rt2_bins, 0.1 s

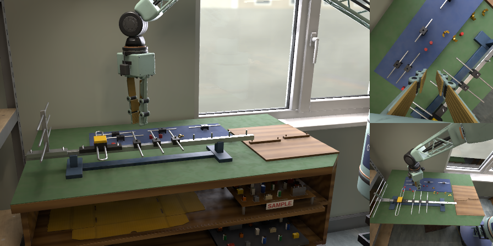R 898 -346 920, -2 1 -100, -54 84 2, 34. Base. Camera 1046 933 1293, -23 -93 -29, -97 24 0

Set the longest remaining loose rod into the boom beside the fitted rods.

0 132 122 127 128 128 122 206 128 128 128
